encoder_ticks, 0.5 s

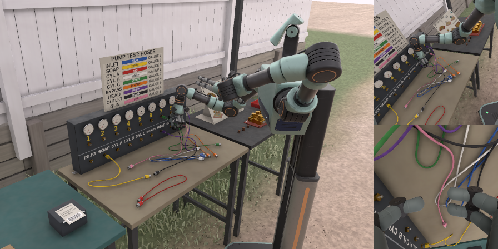R joints 26 28 83 39 -102 -128, 565 -372 155, 16 20 -97, -62 78 6, 28, tips 0 -23 129, 12 22 131, -12 22 130. L joints 2 137 135 36 49 133, 351 99 553, 4 -94 -34, -91 11 -40, 126, tips 0 102 126, 12 -103 129, -12 -103 129. Torso joints 828. Base. Camera 487 1387 981, 0 -91 -42, -100 -2 3
2347,2367,2998,2493,893,592,28,0,-23,129,12,22,131,-12,22,130,2074,3602,3586,2458,2610,3562,126,0,102,126,12,-103,129,-12,-103,129,828,0,0,2048

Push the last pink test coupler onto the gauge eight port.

2369,2270,2870,2408,945,375,29,0,-23,129,12,23,130,-12,22,130,2075,3601,3587,2457,2609,3562,126,0,102,125,12,-103,128,-12,-103,128,828,0,0,2048
